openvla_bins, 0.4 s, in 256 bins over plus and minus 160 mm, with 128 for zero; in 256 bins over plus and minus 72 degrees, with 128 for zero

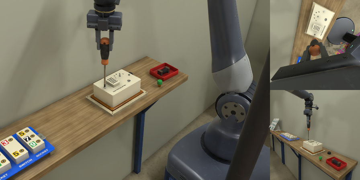R -105 -152 1025, -6 82 58, 100 9 -3, 31. Base. Camera 720, 4 -82 -57

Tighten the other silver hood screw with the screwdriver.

127 128 128 124 202 179 50 128 128 128
